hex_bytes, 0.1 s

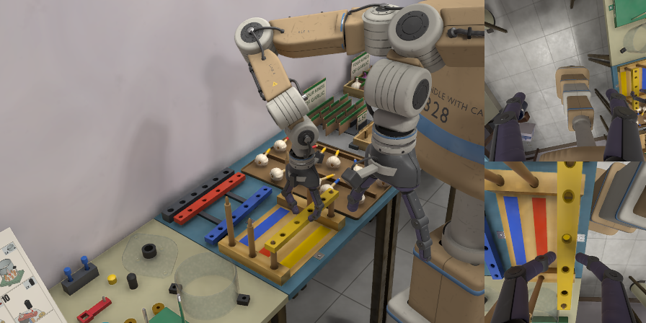R 82 874 1092, 0 100 -1, 75 -1 -66, 30, tips 0 -23 145, 0 24 146. L 178 565 659, 0 100 0, -56 0 83, 126, tips 0 75 146, 0 -74 147. Base. Camera 994, -4 54 84, 100 8 0

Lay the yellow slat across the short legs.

7FF8007B6800800800C08800800800800800800800800800800800800000800800800800800800800800800
